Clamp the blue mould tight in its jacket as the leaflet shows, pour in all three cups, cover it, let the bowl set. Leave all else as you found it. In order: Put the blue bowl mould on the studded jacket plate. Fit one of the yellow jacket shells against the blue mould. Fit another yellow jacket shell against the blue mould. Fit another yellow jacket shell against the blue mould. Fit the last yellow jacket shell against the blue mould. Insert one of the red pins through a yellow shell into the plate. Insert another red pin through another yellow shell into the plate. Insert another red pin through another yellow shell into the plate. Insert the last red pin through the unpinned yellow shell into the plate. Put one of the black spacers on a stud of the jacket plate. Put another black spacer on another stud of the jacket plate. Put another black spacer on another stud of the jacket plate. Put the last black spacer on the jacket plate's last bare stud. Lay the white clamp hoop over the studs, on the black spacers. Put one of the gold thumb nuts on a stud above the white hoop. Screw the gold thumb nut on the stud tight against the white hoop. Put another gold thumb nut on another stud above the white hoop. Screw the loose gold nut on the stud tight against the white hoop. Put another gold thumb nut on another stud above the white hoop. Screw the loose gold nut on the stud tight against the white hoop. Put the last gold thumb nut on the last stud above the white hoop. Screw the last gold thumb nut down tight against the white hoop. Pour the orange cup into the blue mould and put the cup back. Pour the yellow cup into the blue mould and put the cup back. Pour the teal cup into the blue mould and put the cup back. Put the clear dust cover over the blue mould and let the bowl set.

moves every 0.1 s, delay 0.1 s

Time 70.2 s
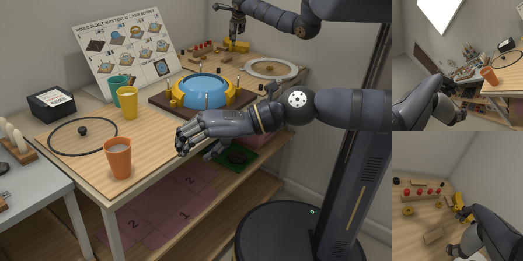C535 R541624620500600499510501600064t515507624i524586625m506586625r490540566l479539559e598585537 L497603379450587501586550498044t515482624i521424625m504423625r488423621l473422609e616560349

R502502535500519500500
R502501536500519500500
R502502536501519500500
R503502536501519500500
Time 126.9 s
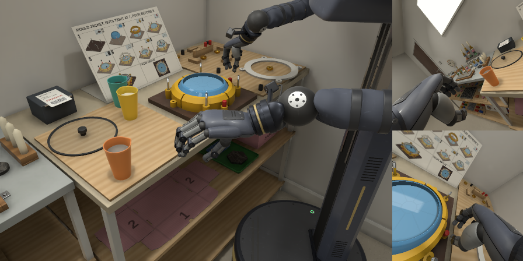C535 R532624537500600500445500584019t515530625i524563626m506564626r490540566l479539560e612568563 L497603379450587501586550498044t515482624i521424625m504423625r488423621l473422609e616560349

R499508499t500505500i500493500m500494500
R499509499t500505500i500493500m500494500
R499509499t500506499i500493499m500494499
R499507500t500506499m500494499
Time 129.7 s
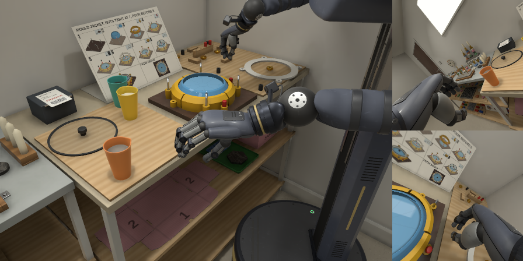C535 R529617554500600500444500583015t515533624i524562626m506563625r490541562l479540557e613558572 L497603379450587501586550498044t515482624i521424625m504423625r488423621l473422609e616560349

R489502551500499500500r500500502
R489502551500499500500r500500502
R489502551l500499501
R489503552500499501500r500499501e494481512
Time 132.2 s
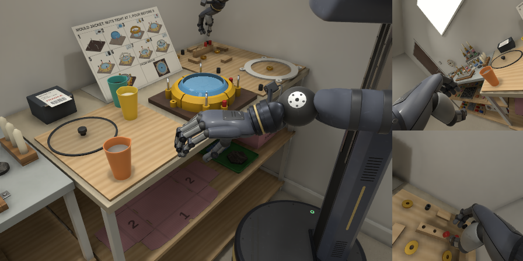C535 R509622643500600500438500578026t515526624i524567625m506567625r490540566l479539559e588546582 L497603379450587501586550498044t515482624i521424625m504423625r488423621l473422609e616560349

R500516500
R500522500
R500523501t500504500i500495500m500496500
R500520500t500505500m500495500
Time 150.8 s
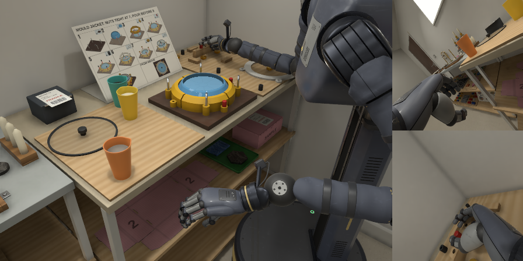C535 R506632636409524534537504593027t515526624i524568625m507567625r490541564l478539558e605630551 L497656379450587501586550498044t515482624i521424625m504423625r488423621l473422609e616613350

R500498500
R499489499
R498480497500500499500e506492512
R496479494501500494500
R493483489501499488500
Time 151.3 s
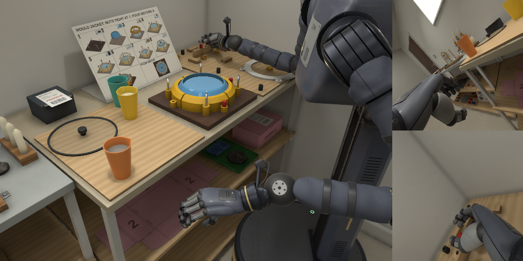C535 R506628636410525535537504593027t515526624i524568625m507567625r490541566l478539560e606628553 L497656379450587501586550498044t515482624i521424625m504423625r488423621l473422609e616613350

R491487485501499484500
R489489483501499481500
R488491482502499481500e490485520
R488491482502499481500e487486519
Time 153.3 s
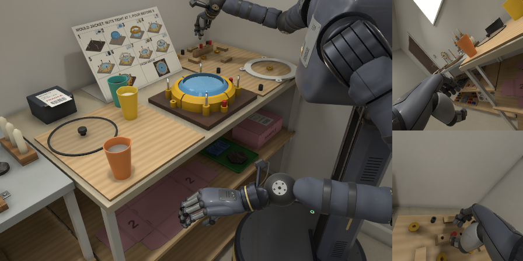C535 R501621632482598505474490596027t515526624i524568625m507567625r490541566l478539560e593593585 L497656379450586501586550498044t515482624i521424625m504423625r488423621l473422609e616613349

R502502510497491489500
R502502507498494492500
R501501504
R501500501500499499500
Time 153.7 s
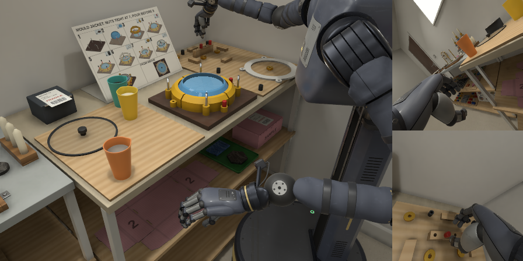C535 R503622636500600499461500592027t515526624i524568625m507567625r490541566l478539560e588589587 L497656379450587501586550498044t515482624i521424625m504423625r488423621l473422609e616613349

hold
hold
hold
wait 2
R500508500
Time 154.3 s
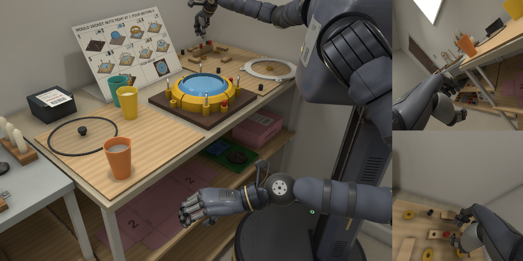C535 R503622637500600499460501592027t515526624i524568625m507567625r490541566l478539560e588589587 L497656379450587501586550498044t515482624i521424625m504423625r488423621l473422609e616613349

R501516500
R501522500
R500523500t500504500i500496500m500496500
R500520499i500495500m500495500
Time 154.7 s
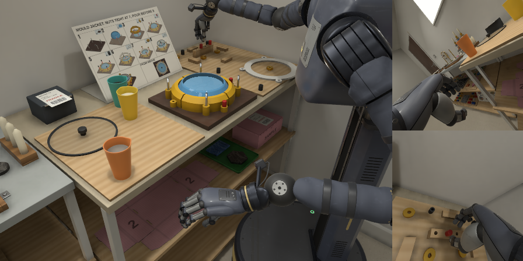C535 R504628637500600499460501592027t515526624i524568625m507567625r490541566l478539560e589591586 L497656379450587501586550498044t515482624i521424625m504423625r488423621l473422609e616613349

R500515500t500504500i500495500m500495500e502502499
R500508500t500504500i500495500m500495500
Rt500504500i500495500m500495500
Rt500504500i500494500m500495500
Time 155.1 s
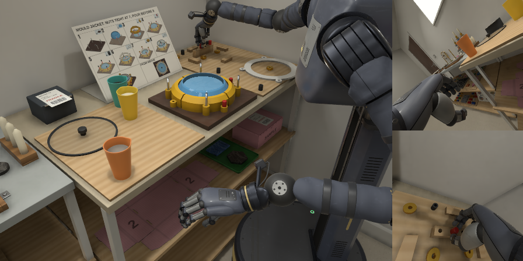C535 R504635637500600499460501592016t515531624i524562626m507562625r490541566l478539560e589593585 L497656379450587501586550498044t515482624i521424625m504423625r488423621l473422609e616613349

Rt500504500i500494500m500495500
Rt500499500i499494500m500499500
Rt500504499i499498499m500498499
Rt501510497i499497498m499497498r500500498l501500498
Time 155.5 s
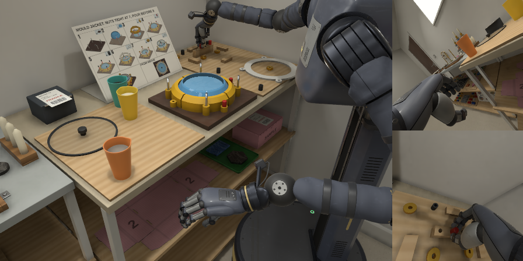C535 R504635637500600499460501592010t515532625i524556626m507557626r490541566l478539560e589593585 L497656379450587501586550498044t515482624i521424625m504423625r488423621l473422609e616613349

Rt501513496i499497498m499496498r500500497
Rt501509497l501500497
Rt501509497i499495498m500496498r500500497
Rt501508498i499494498m500495498r500500497l500500498
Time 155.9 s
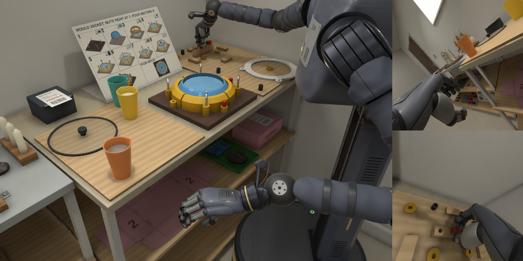C535 R504635637500600499460501592008t515534624i524557626m506557625r490541563l479539558e589593585 L497656379450587501586550498044t515482624i521424625m504423625r488423621l473422609e616613349

Rt501509498l500500498
R500498500r500500497l500500498
R500487500t501510497l500501498
R500475499r500501497l500501498
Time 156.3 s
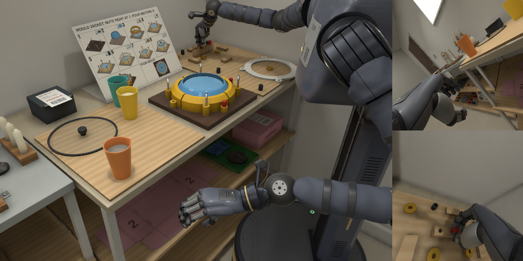C535 R504635637500600499460501592008t515534624i524557625m506557625r490540560l479540555e589593585 L497656379450587501586550498044t515482624i521424625m504423625r488423621l473422609e616613349

R499468492500498500500i498494498l500501498
R497468481500495500500t501510497l500501498
R493477465500491500500r499501498
R491489452500488500500t501511496i498492497l500501499
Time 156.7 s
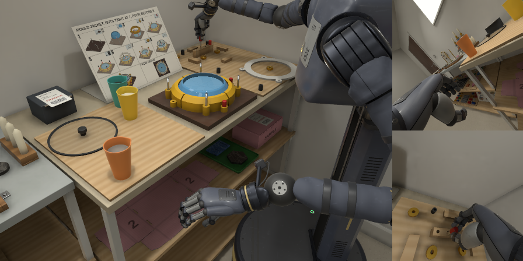C535 R503622633500600500457500590007t515534624i524557626m506556625r491541557l478541552e590589587 L497656379450587501586550498044t515482624i521424625m504423625r488423621l473422609e616613349

R490496446500486499500m500496498r499501499
R489496446500486499500r500501499
R489496445499486500500
R489496445499486500500
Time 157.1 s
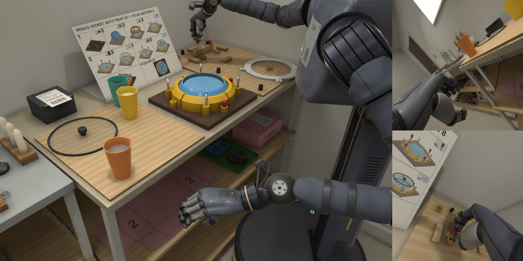C535 R499619611501600501440500580007t515534624i524557626m506556625r490542556l478542551e592590587 L497656379450587501586550498044t515482624i521424625m504423625r488423621l473422609e616613349

R490495446499486500500
R489495446499485500500
R489496446499485500500
R490496446500486500500
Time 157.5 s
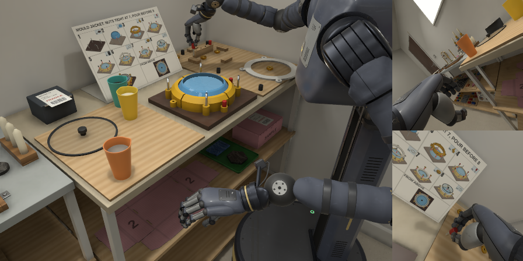C535 R494617587501600500424500565007t515534624i524557626m506556625r490543556l478542551e588593585 L497656379450587501586550498044t515482624i521424625m504423625r488423621l473422609e616613349

R490495446500486500500
R489495446499486500500
R489495446499486500500
R489496446500486500500
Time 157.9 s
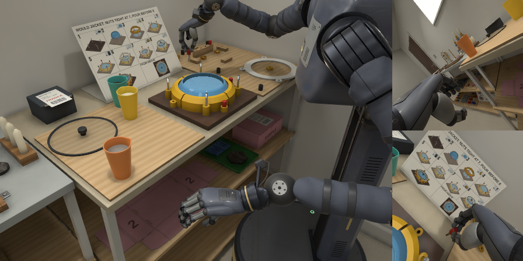C535 R489615563501600500412500548007t515534624i524557626m506556625r490543556l478542551e578599581 L497656379450587501586550498044t515482624i521424625m504423625r488423621l473422609e616613349

R489496446500486500500
R490495446499486500500
R490495446499486500500
R490496446500486500500
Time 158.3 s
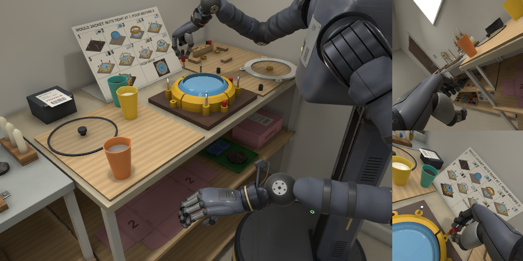C535 R484613539501600500404501528007t515534624i524557626m506556625r490543556l478542551e565603573 L497656379450587501586550498044t515482624i521424625m504423625r488423621l473422609e616613349

R489496446500486500500e468502477
R489497446499486500500
R491504451499486500500
R493512459500487500500
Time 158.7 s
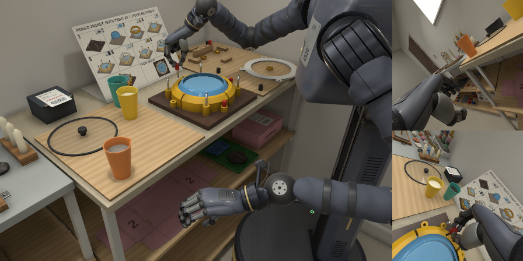C535 R479611515501600500400501507007t515534624i524557626m506556625r490543556l478542551e551605563 L497656379450587501586550498044t515482624i521424625m504423625r488423621l473422609e616613350

R495520472500492500500
R497525483499497500500
R499526492
R499523498
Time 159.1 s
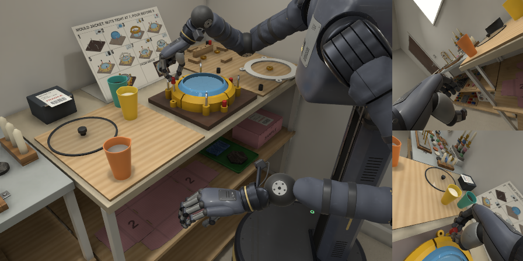C535 R477619502501600501400501494007t515534624i524557626m506556625r490543556l478542551e547609556 L497656379450587501586550498044t515482624i521424625m504423625r488423621l473422609e616613350

R500514500
R500504500500500501500
hold
hold
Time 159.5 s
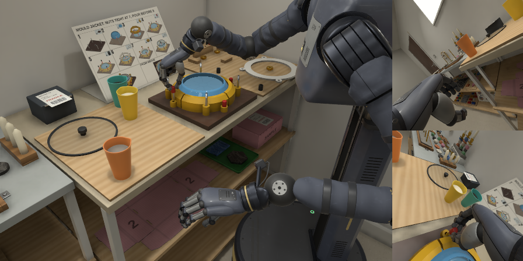C535 R477625501501600500400501494007t515534624i524557626m506556625r490543556l478542551e550612556 L497656379450587501586550498044t515482624i521424625m504423625r488423621l473422609e616613349

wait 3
R499502501
R498505502
R499507501
R500506500
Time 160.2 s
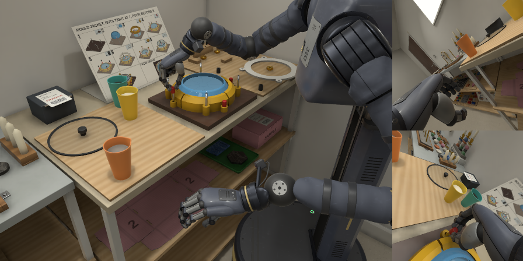C535 R476626501500600500400500494007t515534624i524557626m506556625r490543556l478542551e551612556 L497656379450587501586550498044t515482624i521424625m504423625r488423621l473422609e616613350

R500505500
R501506500
R501507500 L500500500
R501508500t501511497i498492497m500497499
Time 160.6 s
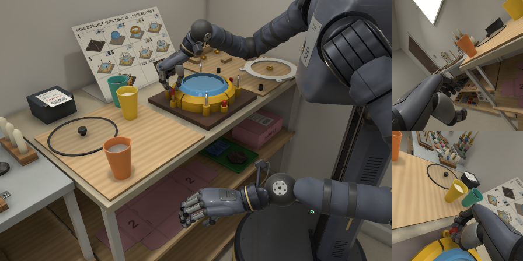C535 R476628501500600500400500494007t515534624i524557625m506556625r490543556l478542551e551613556 L497656379450586501586550498044t515482624i521424625m504423625r488423621l473422609e616613350

R502509500
R502509501
R502508501
hold
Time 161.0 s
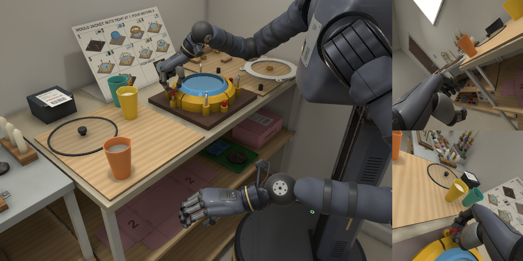C535 R476629501499600500400499494007t514534624i523556625m506555624r490543556l478542551e552613556 L497656379450586501586550498044t515482624i521424625m504423625r488423621l473422609e616612350

R501507500
hold
R501506500
R500503500
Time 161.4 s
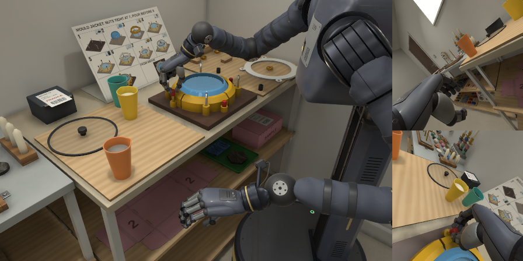C535 R476629501499600500400499494007t514534624i523556625m506556625r490543556l478542551e552613556 L497656379450586501586550498044t515482624i521424625m504423625r488423621l473422609e616612350

R499500500
R500500500
Rt502509497i499494498m500498499
Rt501503499i500498499m500499499
Rt500499500i500501500m500501500
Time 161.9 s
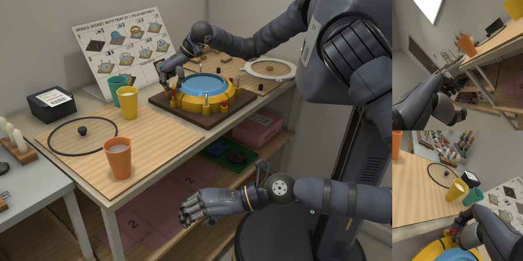C535 R476629501500600500400500494008t514534624i524557625m506556625r490543556l478542551e552613556 L497656379450587501586550498044t515482624i521424625m504423625r488423621l473422609e616613349

Rt500498500i500502500m500502500
Rt500496500i499503500m500503500
Rt500495500i499504500m500504500
Ri500507500m500509500r500499504l501498502
Rt501498500m500507500l500499503
Ri500503500r500498507l501498505
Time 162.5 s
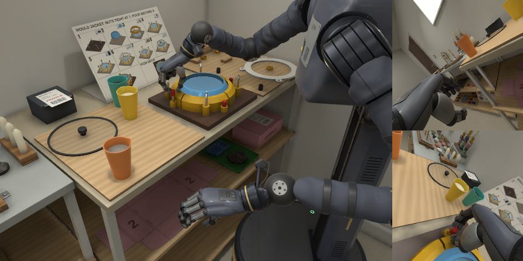C535 R476629501500600500400500494019t514528624i523563625m506562625r490542556l478541551e552613556 L497656379450587501586550498044t515482624i521424625m504423625r488423621l473422609e616612349

Rr500499504l500499503
hold
Rr500500502l500500502
Rr500499503
R499499500r500500502
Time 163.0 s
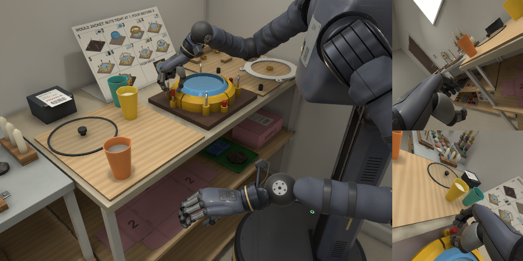C535 R476629501500600500400500494023t515528624i523566625m506566625r490541563l478539556e552613556 L497656379450587501586550498044t515482624i521424625m504423625r488423621l473422609e616612349

Rr500500502l500500502
R500499500
hold
R500499500l501500501
hold
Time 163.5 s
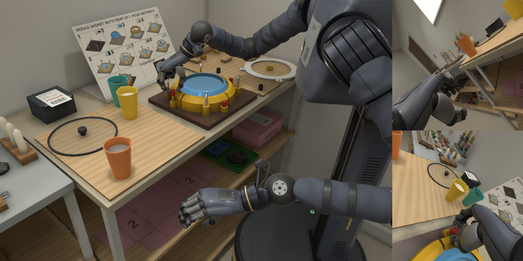C535 R476629501500600500400500494023t515528624i523566625m506566625r490540566l478539559e552613556 L497656379450587501586550498044t515482624i521424625m504423625r488423621l473422609e616612350

hold
hold
R500491500
R501483500t500503501i500496500m500497501
R501485499i500495500m500496501
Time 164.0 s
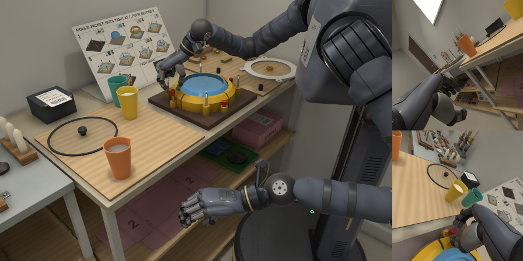C535 R476626501500600500400500494023t515528624i523566625m506566625r490540566l479539560e551612556 L497656379450587501586550498044t515482624i521424625m504423625r488423621l473422609e616612350

R502491499t500504500i500495500m500496500
Rt500505500i500495500m500494500
R501500500t500505500i500495500m500494500
Rt500505500i500495500m500495500
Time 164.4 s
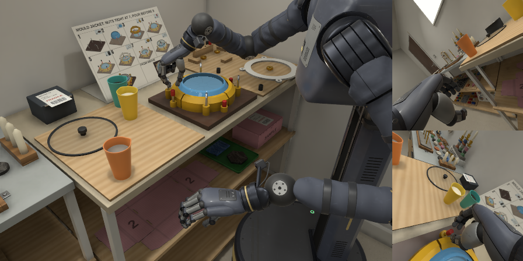C535 R477623501500600500400500494012t515533625i523559626m506560626r490540566l479539560e549611556 L497656379450587501586550498044t515482624i521424625m504423625r488423621l473422609e616612350

R500501500t500505500i500495500m500494500
R500501500t500505500i500494500m500494500
R500502500t500505500m500494500
R500503500t500505500
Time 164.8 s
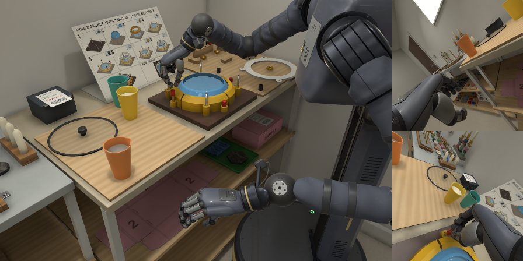C535 R477623501500600500400500494000t515539625i524553626m506553626r490540566l479539560e549611556 L497656379450587501586550498044t515482624i521424625m504423625r488423621l473422609e616612350

R500505500t500505499i500496499m500497499l500500499
R500506500t501509497i499495498m500496498r500500498l500500498
R499505501t500507498i499496499m500497498r500500497l500500497
R499505501t500503499i499498499m500498499r500500497
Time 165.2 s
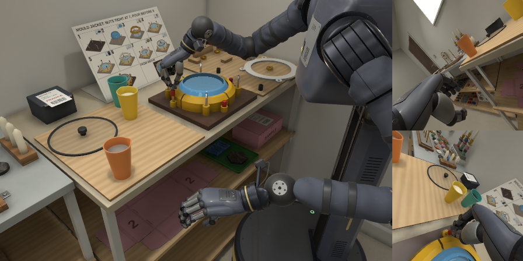C535 R477625501500600500400500494000t515542624i524550625m506550626r490540565l479539558e550612556 L497656379450587501586550498044t515482624i521424625m504423625r488423621l473422609e616612350

R500507501r500501498l500500498
R501509501i500499499m500499499l500500499
R501513501t501507498i500499500m500499500
R500516500t501512496i500498499m500498500r500500499
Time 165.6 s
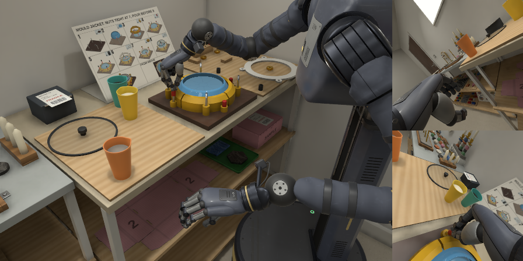C535 R477627501500600500400500494000t515540625i523548625m506548624r490541562l479540556e551612556 L497656379450586501586550498044t515482624i521424625m504423625r488423621l473422609e616612350

R500517500r500500498l500501498
R500517500r500500497
R500516500t501511496i498496498m500498499l501501498
R501513500t501512496r500501498l500501498
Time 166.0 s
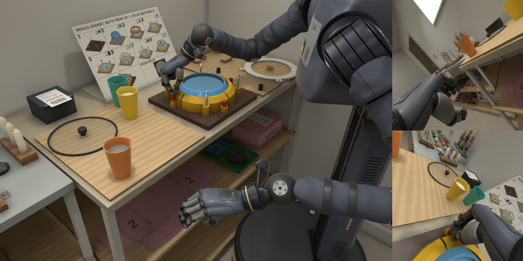C535 R477631501500600500400500494000t515541625i524549625m506548624r490541560l478540554e553614556 L497656379450586501586550498044t515482624i521424625m504423625r488423621l473422609e616612350

Rr499501498
Rt501513495i498493498m499495499l500501498
Rt501513495r500501498
Rt501512496i499494498m500497499r500501498
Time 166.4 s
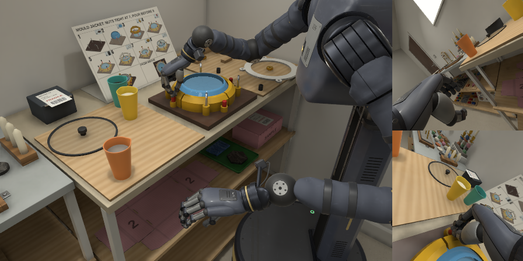C535 R477632501499600500400499494000t515542624i523550625m506548624r490542558l478542552e554614556 L497656379450586501586550498044t515482624i521424625m504423625r488423621l473422609e616613350

R500509501t501509497i499497498m500499499r500501499
R500510501t501508497r500500501l500499501
R500510500
Rt501511496i499497498m500498500
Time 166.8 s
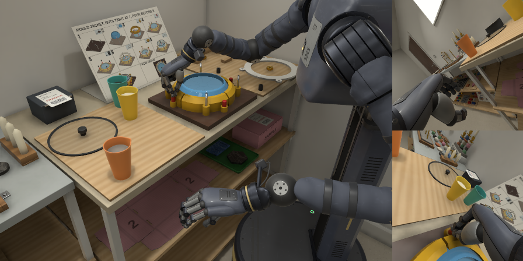C535 R477633501499600500400499494000t515542624i523548625m506548623r490543557l478541552e554615556 L497656379450586501586550498044t515482624i521424625m504423625r488423621l473422609e616612350

Rt502514495i499496498m500497499
Rr500500499l501501499
R501508501t501513495
R501498501i499495498m500496499r500501498
R500486501l500500499
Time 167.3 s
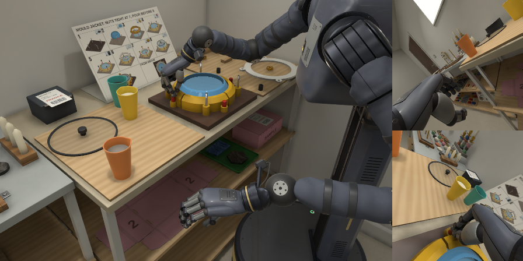C535 R477632501500600500400500494000t515542624i523548625m506548623r490542557l479542552e554615556 L497656379450586501586550498044t515482624i521424625m504423625r488423621l473422609e616613350

R500470500t501510497i499498499m500497499e486487502
R501461502t501508497i499500499m499499499r500500501l500499500
R505468517500502500500t501503498i500504500m500504500r500498502l500499501
R509482534500505500500t500493500i502512501m501512501r500497504l501499503
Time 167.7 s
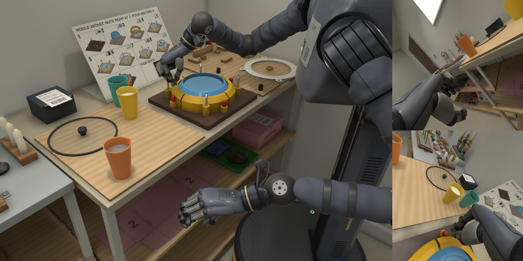C535 R477620502500600500400500494000t515541624i523548625m506549624r490543557l478541551e549610557 L497656379450586501586550498044t515482624i521424625m504423625r488423621l473422609e616613349

R511494546500506500500t500486500i501516500m500517501r500499505l501498507
R513500550500507499500t500486501i501516501m500515501r500499504l500499505
R513502551500507499500i500511500
R513502551500507500500r500500502l500500502
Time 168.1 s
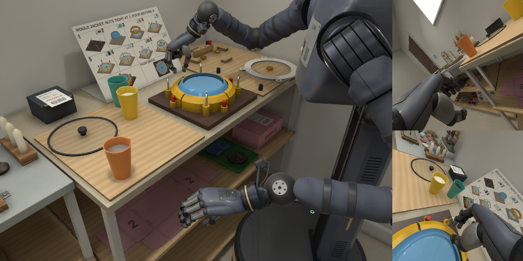C535 R482617522501600500400501504022t515528624i524564626m507566625r490541562l478539557e558607567 L497656379450587501586550498044t515482624i521424625m504423625r488423621l473422609e616612349

R513502551500507500500r500500502
R513502551500507500500
R513502551501507500500r500500502l500500501
R513502551501507500500r500500502
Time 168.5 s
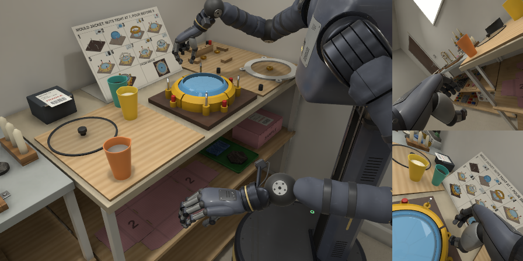C535 R488618545500600500401501515026t515526625i524567626m507567625r490540564l478539559e574601578 L497656379450587501586550498044t515482624i521424625m504423625r488423621l473422609e616612349

R513502551500507500500
R513502551500507500500
R513502551500507500500
R513502551500507500500
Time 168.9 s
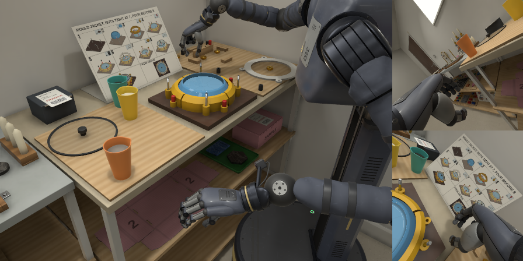C535 R494619567500600500403500525026t515526625i524567626m507567625r490540566l478539559e590592586 L497656379450586501586550498044t515482624i521424625m504423625r488423621l473422609e616612349

R513502551500507500500
R513502551500507500500
R513502551501507500500
R513502551501507500500
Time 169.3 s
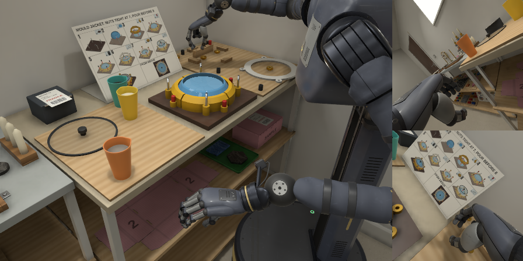C535 R499620587500600499406500534026t515526625i524567626m507567625r490540566l478539559e601581589 L497656379450586501586550498044t515482624i521424625m504423625r488423621l473422609e616612349

R513502551500507500500
R513502551500507499500
R513502551501507499500
R513502551501507500500
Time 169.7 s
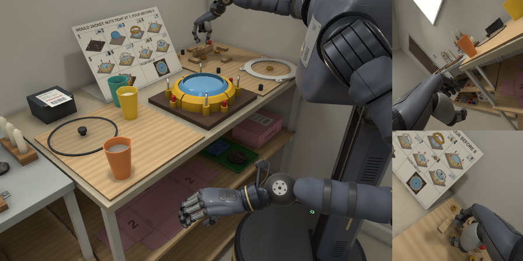C535 R506621612501600500410501545026t515526625i524567626m507567625r490540566l478539559e606581589 L497656379450586501586550498044t515482624i521424625m504423625r488423621l473422609e616612349

R513502550500507500500
R513502551500507500500
R512502550501507500500e493488504
R512502547501506500500e491488504
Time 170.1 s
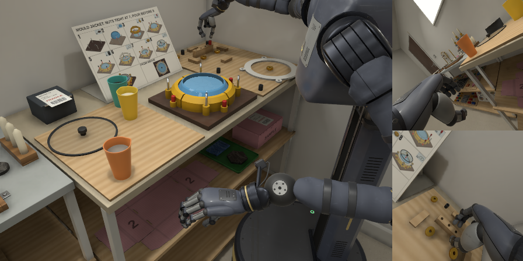C535 R511622635500600499416501554026t515526625i524567626m507567625r490540566l478539559e605580589 L497656379450586501586550498044t515482624i521424625m504423625r488423621l473422609e616612349

R510500538501505500500
R507500527501504500500
R503500514
R501501504
